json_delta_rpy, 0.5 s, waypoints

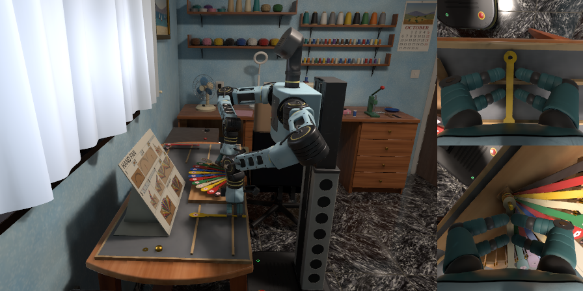R 322 6 67, 9 11 -99, 65 75 14, 1, tips 19 -9 108, 19 9 108, -19 9 108, -19 -9 107. L 292 327 14, 0 0 -100, -1 100 0, 13, tips 19 14 109, 19 -15 109, -19 -15 109, -19 15 109. Base. Camera 320 1376 662, 3 -95 -32, -100 -3 1

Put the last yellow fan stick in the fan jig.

{"right": {"position": {"x": 0.1, "y": 0.1, "z": -1.2}, "rotation": {"roll": 0.1, "pitch": 0.1, "yaw": 0.1}, "grip": 0.00, "thumb": {"thumb_x": 0.0, "thumb_y": 1.5, "thumb_z": -1.1}, "index": {"index_x": 0.0, "index_y": -3.0, "index_z": -3.0}, "middle": {"middle_x": 0.0, "middle_y": -3.0, "middle_z": -2.0}, "ring": {"ring_x": 0.0, "ring_y": 2.0, "ring_z": -1.0}}, "left": {"position": {"x": 0.1, "y": -0.1, "z": -5.2}, "rotation": {"roll": 0.0, "pitch": -0.1, "yaw": 0.0}, "grip": 0.07, "thumb": {"thumb_x": 0.0, "thumb_y": -4.0, "thumb_z": 0.0}, "index": {"index_x": 0.0, "index_y": 5.0, "index_z": 0.0}, "middle": {"middle_x": 0.0, "middle_y": 5.0, "middle_z": 0.0}, "ring": {"ring_x": 0.0, "ring_y": -4.0, "ring_z": 0.0}}, "base": {"forward": 0.0, "left": -0.1, "turn_left": 0.0}}
